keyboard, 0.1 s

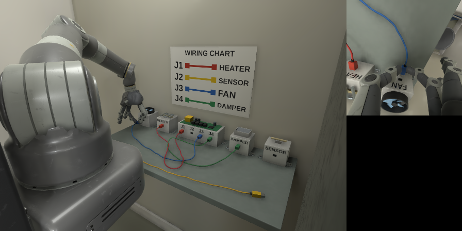R -209 410 1035, 9 99 11, -92 4 39, 9, tips 0 -18 175, 30 100 175, 0 14 176, -30 103 173. Base. Camera 467, -1 35 94, 100 2 0

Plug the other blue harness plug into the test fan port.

> d2 w4 i1 q1 x9
